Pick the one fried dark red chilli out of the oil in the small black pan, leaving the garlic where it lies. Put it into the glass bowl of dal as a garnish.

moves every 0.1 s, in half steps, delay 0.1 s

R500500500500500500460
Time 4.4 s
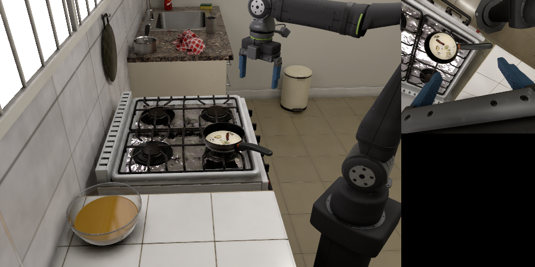C533 R543619507500600500572500431110

R492512510500496500460
R479532529500488500460
R467552545500480500500
R460566555500472500460
R460574555500470500460
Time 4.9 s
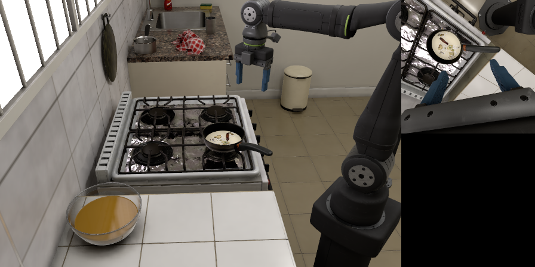C533 R539628514500600500580500440072

R460580555500470500460
R460584553502468502460
R464584549502468502460
R467588545500470500481
R469594541500470500500
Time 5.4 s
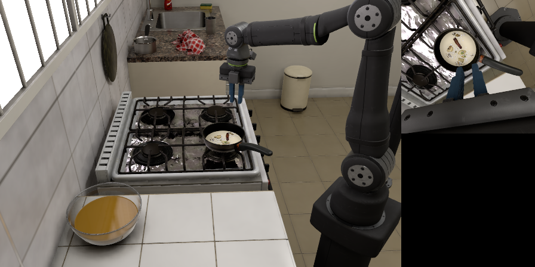C533 R529647528500600500593500462017

R475594533502468502500
R483594525502468502500
R488578514502476500500
R494560508500486500500
R498536502
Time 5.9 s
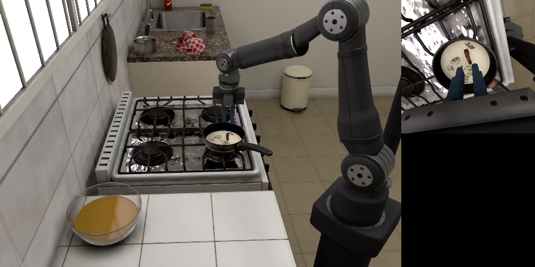C533 R524672536501600500599499489017

hold
R500502500
hold
hold
R500518498
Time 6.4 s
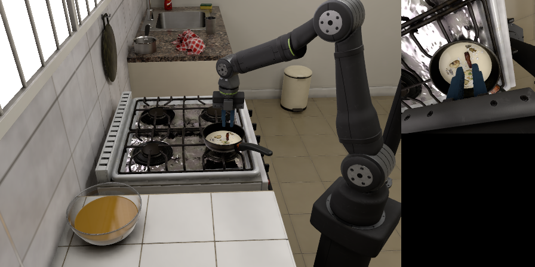C533 R523676536500600500600500491017

R500546496500498500500
R500558498
R502552498
R500534500
R500518500
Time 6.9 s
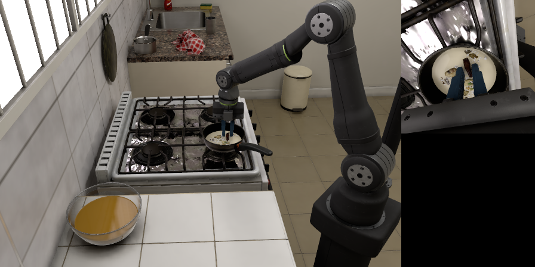C533 R524688536500600500600499492017

R500508500
hold
hold
R500500500500500500492
hold
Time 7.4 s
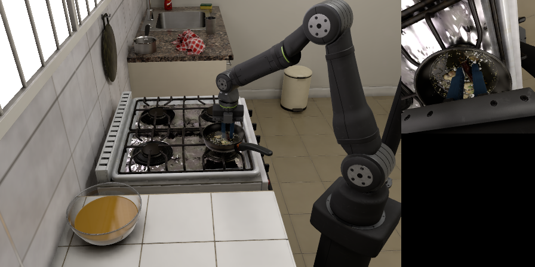C533 R523689536500600500600500492017

hold
hold
hold
hold
R500498500500500500497
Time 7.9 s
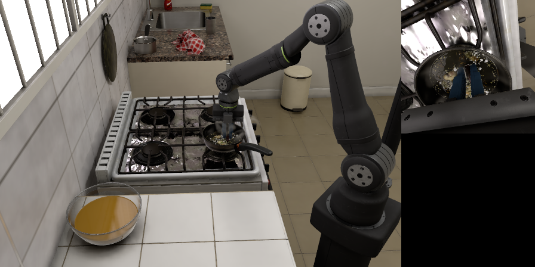C533 R523689536500600500600500492011

R500492500
R500482500
R500468500
R500454500
R500434500
